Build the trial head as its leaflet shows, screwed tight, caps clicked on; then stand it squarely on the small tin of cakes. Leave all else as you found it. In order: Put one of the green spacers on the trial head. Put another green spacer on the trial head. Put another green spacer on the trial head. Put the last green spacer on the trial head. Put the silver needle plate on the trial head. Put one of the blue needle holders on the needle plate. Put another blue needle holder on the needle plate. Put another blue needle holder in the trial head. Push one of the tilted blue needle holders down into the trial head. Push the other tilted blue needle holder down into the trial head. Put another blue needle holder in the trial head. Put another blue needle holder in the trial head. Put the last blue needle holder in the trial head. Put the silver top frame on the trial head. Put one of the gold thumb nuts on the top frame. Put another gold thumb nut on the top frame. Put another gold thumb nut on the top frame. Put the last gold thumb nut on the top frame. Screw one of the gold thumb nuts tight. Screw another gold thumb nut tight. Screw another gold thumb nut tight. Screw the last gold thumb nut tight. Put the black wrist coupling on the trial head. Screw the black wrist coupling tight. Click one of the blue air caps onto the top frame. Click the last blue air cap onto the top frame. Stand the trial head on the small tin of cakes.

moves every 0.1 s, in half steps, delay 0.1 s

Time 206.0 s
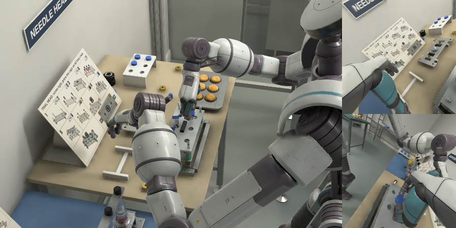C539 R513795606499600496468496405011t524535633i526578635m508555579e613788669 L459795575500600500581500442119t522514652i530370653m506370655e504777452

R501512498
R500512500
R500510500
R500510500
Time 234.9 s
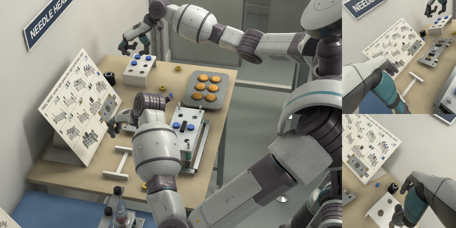C539 R451801723496600498400496498021t524530633i525587635m508554593e577760674 L459794575500600500581500442119t522514652i530370653m506370655e504776452

R484506532504510500500
hold
hold
hold
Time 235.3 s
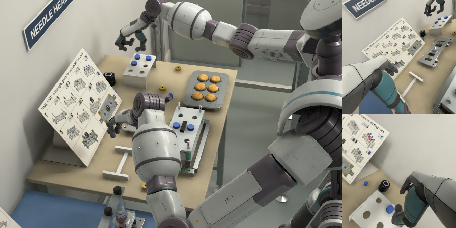C539 R447801731496600499400496506021t524530633i525587635m508554593e570755673 L459794575500600500581500442119t522514652i530370653m506370655e504776452

hold
hold
hold
R502522501
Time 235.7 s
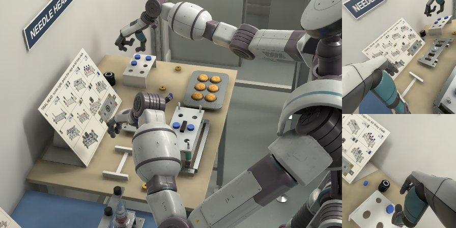C539 R447801731495600500400495506021t524530633i525587635m508554593e571756673 L459794575500600500581500442119t522514652i530370653m506370655e504776452

R503546502
R503566502
R503568502
R505560503
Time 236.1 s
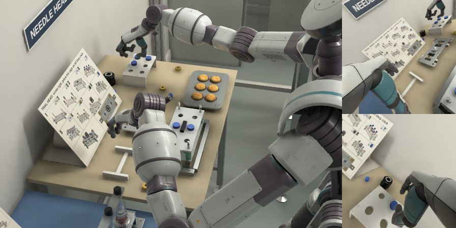C539 R448812732495600500400495506021t524530633i525587635m508554593e570758672 L459794575500600500581500442119t522514652i530370653m506370655e504776452

R503544502500502500500
R502520501
hold
R500502500
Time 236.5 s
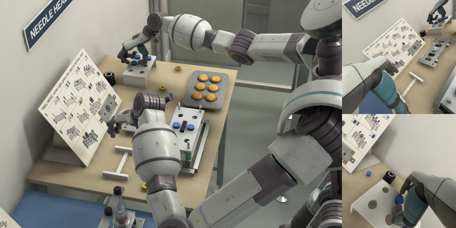C539 R448819732495600500400495507021t524530633i525587635m508554593e569760670 L459794575500600500581500442119t522514652i530370653m506370655e504776452

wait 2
R500502500
Rt500501500i500499500
Rt500504500i501495500
hold
Rt500504500i500495500
